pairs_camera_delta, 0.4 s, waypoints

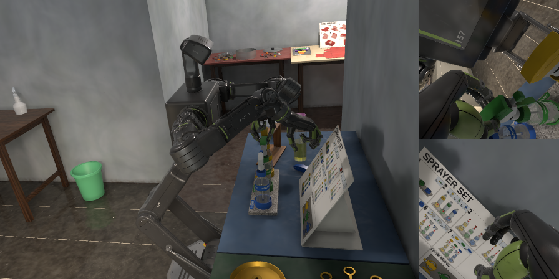R 312 22 1149, 21 89 41, 98 -20 -7, 40, tips 15 19 124, 24 73 125, 6 74 125, -10 40 66, -21 39 60. L 217 -3 1389, 2 100 6, 96 0 -29, 19, tips 14 -30 124, 23 -64 125, 5 -64 125, -10 -43 56, -22 -41 51. Base. Camera 1642, -11 -90 -41

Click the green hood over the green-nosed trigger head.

R: position x=+0 y=+0 z=+0 rotation rx=-0.1 ry=+0.0 rz=+0.0 grip=+1 thumb thumb_x=+0 thumb_y=+0 thumb_z=+0 index index_x=+0 index_y=+1 index_z=+0 middle middle_x=+0 middle_y=+0 middle_z=+0 ring ring_x=+0 ring_y=+0 ring_z=+0 little little_x=+0 little_y=+0 little_z=+0 | L: position x=-3 y=+7 z=+2 rotation rx=+6.5 ry=+0.0 rz=-1.6 grip=-15 thumb thumb_x=+3 thumb_y=-30 thumb_z=-12 index index_x=-2 index_y=+16 index_z=-6 middle middle_x=+0 middle_y=+16 middle_z=-7 ring ring_x=+0 ring_y=+0 ring_z=+0 little little_x=+0 little_y=+0 little_z=+0 | base forward=+0 left=+0 turn_left=+0.0
